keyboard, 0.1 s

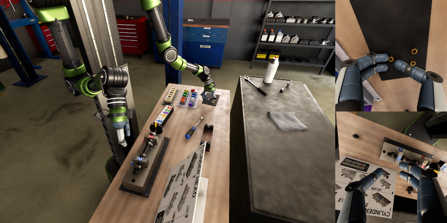R -179 489 460, 0 100 0, -13 0 99, 35, tips 0 -27 146, 12 25 147, -12 25 147. L 306 795 1145, 0 100 0, 76 0 -65, 12, tips 0 15 129, 12 -14 131, -12 -13 131. Base. Camera 1599, -2 62 79, 100 2 0

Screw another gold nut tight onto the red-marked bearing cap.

L> x8 index 0 2 0 middle 0 3 1
